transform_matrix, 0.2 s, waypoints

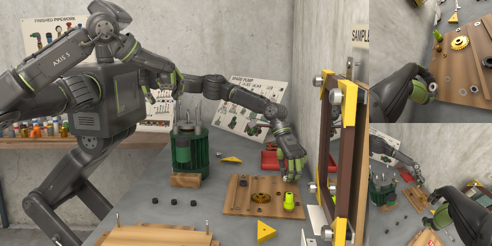R 373 -283 345, 1 25 -97, 81 56 15, 43, tips 15 18 124, 24 75 125, 6 76 126, -10 40 66, -22 40 60. L 660 34 23, 0 0 -100, -62 79 0, 25, tips 15 -26 125, 24 -65 126, 6 -66 125, -10 -40 66, -21 -39 60. Base. Camera 723 -1034 487, -36 90 -25, 93 36 -5
right matrix: -0.580 0.815 0.010 0.373 0.790 0.559 0.253 -0.283 0.200 0.155 -0.967 0.345; gripper: 0.043; thumb: 0.015 0.018 0.124; index: 0.024 0.075 0.125; middle: 0.006 0.076 0.126; ring: -0.010 0.040 0.066; little: -0.022 0.040 0.060
left matrix: -0.786 -0.619 0.000 0.660 -0.619 0.786 0.003 0.034 -0.002 0.003 -1.000 0.023; gripper: 0.025; thumb: 0.015 -0.026 0.125; index: 0.024 -0.065 0.126; middle: 0.006 -0.066 0.125; ring: -0.010 -0.040 0.066; little: -0.021 -0.039 0.060
base: 0.000 0.000 0.000

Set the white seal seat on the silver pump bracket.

right matrix: -0.580 0.815 0.011 0.373 0.790 0.559 0.252 -0.283 0.199 0.154 -0.968 0.345; gripper: 0.042
left matrix: -0.786 -0.618 0.000 0.660 -0.618 0.786 0.004 0.034 -0.002 0.003 -1.000 0.021; gripper: 0.014; thumb: 0.015 -0.032 0.125; index: 0.024 -0.060 0.125; middle: 0.006 -0.061 0.125; ring: -0.010 -0.040 0.067; little: -0.021 -0.038 0.059
